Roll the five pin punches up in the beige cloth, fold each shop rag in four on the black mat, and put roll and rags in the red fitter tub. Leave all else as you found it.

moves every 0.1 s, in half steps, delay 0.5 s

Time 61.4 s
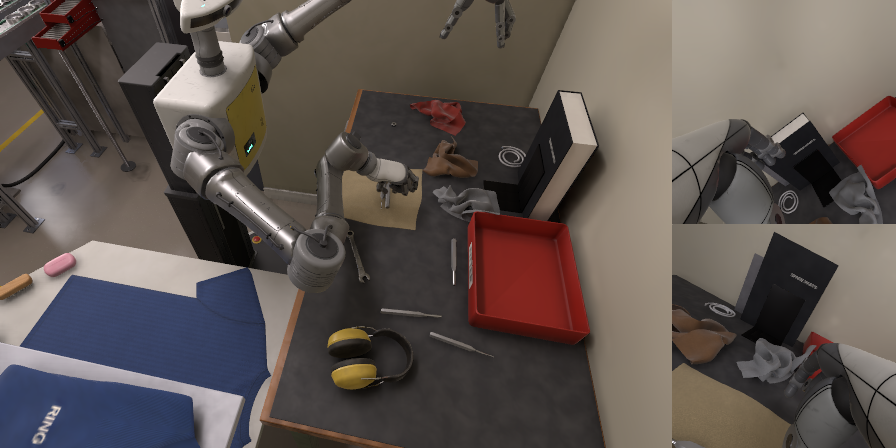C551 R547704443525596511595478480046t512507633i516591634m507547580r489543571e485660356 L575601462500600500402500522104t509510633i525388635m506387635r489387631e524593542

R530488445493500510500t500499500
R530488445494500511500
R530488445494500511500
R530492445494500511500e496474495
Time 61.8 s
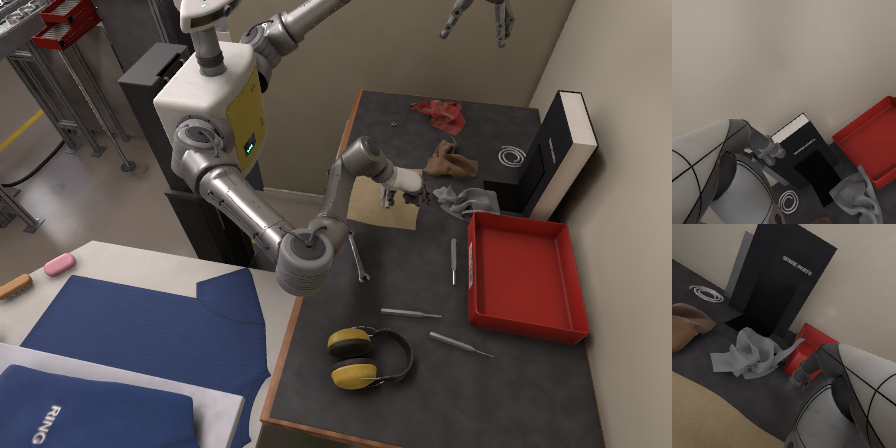C551 R553702430516598508597486480060t510499634i516603636m507547580r489543571e480652350 L575601462500600500402500522104t509510633i525388635m506387635r489387631e524593542

R528498445492500512500e501476502 Le502502495
R528512450495500509500
R524528456
R519532465
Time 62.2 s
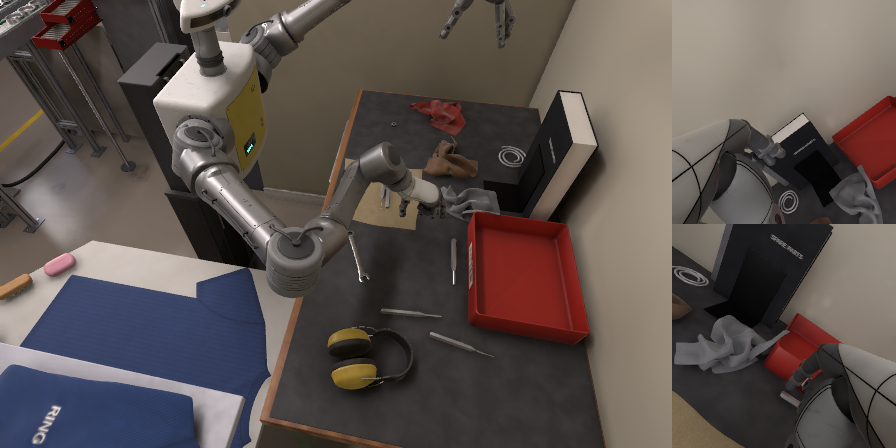C551 R560700417507600504598494481061t510498634i516604636m507547580r489543571e478646348 L575601462500600500402500522104t509510633i525388635m506387635r489387631e524593542

R512534477
R508526488
R505518491
R501510497
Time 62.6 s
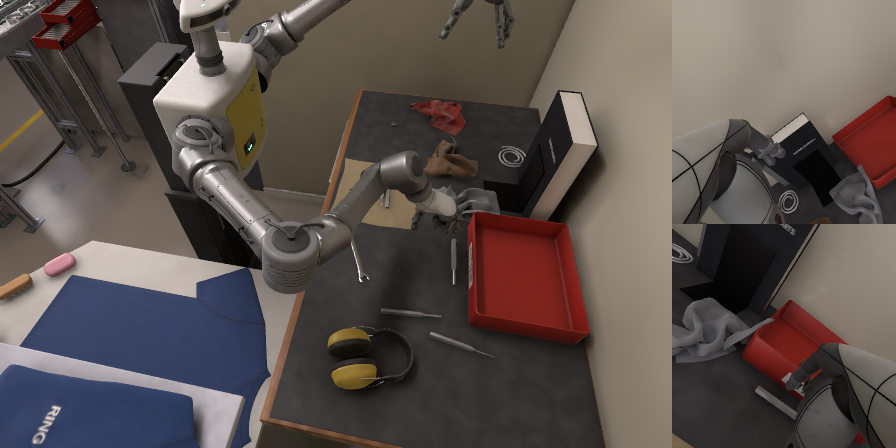C551 R566702406499600500598501481061t510498634i516604636m507547580r489543571e477644347 L575601462500600500402500521104t509510633i525388635m506387635r489387631e524593542

hold
hold
hold
hold
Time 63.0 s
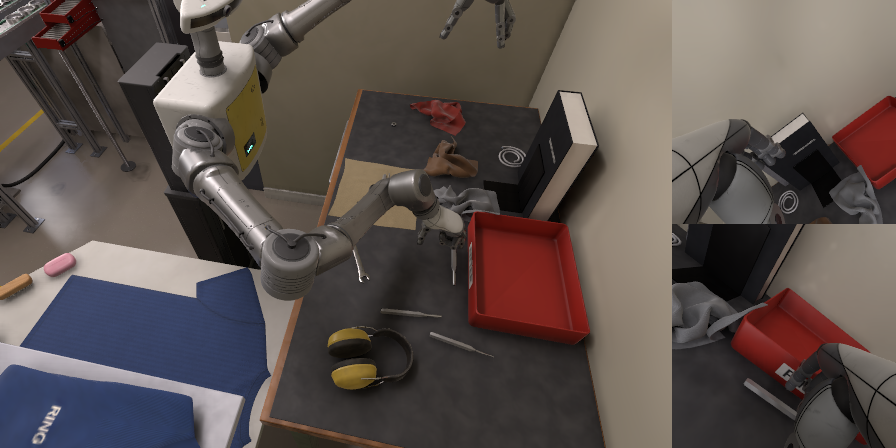C551 R569709400499600500598501481061t510498634i516604636m507547580r489543571e476648346 L575601462500600500402500522104t509510633i525388635m506387635r489387631e524593542

hold
R499496503
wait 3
R501500502
R505504502
R509510500
